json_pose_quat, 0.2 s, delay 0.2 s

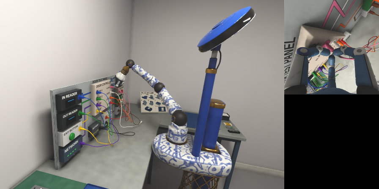R 650 -177 394, 55 2 -83, -83 -1 -55, 10, tips 0 -13 131, 11 7 132, -11 7 132. Base. Camera 137 1055 663, 19 -95 -24, -97 -22 8
{"arm": {"position": [0.650, -0.177, 0.394], "rotation": [0.210, -0.683, 0.672, -0.197], "gripper": 0.010, "thumb": [0.000, -0.013, 0.131], "index": [0.011, 0.007, 0.132], "middle": [-0.011, 0.007, 0.132]}, "base": [0.000, 0.000, 0.000]}

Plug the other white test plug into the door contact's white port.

{"arm": {"position": [0.577, -0.190, 0.388], "rotation": [0.187, -0.618, 0.733, -0.215], "gripper": 0.023, "thumb": [0.000, -0.020, 0.133], "index": [0.017, 0.010, 0.133], "middle": [-0.017, 0.010, 0.133]}}
